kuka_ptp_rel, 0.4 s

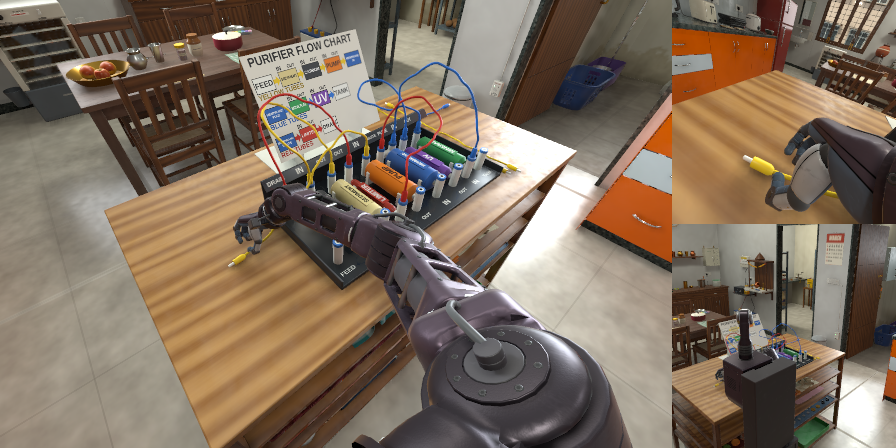R joints 48 36 -48 58 78 -46 4, 620 -203 31, -6 42 -90, 99 10 -2, 15, tips 14 20 91, 14 59 91, 5 36 62, -8 34 55, -18 32 51. Torso joints 746. Base. Head -41 46. Camera 112 -56 609, 53 -46 -72, -65 -76 0

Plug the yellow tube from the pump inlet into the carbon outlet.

PTP_REL {A1 -2.04, A2 -3.83, A3 1.45, A4 -4.79, A5 3.08, A6 2.46, A7 -4.78}
GRIP(15.4)
